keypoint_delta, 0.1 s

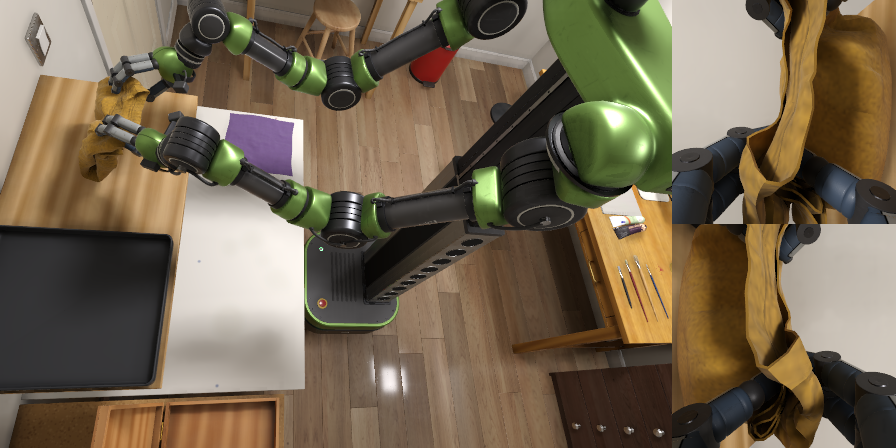R -272 723 584, -84 29 -45, -33 -94 1, 1, tips 0 -7 143, 12 10 146, -12 12 146. L -268 723 474, -88 28 39, 32 95 3, 1, tips 0 6 143, 12 -11 146, -12 -12 147. Base. Camera 2041, 23 89 40, 97 -25 0

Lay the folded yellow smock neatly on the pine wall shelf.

R465510498501502502503510502t500510496i500490496m500490496 L465510499501503499503512499t500490495i500512495m500513495 B500500500
